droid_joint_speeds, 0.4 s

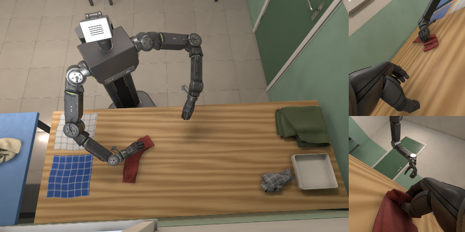R joints 37 38 -62 66 144 -64 -110, 472 -99 808, -1 67 -74, -1 74 67, 0, tips 14 38 102, 18 51 105, 4 50 105, -11 46 103, -23 47 92. L joints 35 69 -49 109 91 -43 -30, 475 240 902, 8 -12 -99, -57 81 -14, 52, tips 12 -7 105, 18 -71 105, 3 -72 105, -11 -72 102, -23 -72 92. Torso joints 739. Base. Camera 909 -119 2217, -32 20 -92, 54 84 0

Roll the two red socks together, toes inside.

[-0.01, -0.01, 0.02, -0.05, 0.02, -0.05, -0.03, 1.00, 0.000, 0.000, 0.000, 0.000, 0.000, 0.000, 0.000, 0.000, 0.000, 0.000, 0.000, 0.000, 0.000, 0.000, 0.000, 0.00, 0.00, 0.00, 0.00, 0.00, 0.00, 0.00, 0.35, 0.000, 0.000, 0.000, 0.000, 0.000, 0.000, 0.000, 0.000, 0.000, 0.000, 0.000, 0.000, 0.000, 0.000, 0.000, 0.000, 0.000, 0.000, 0.000]
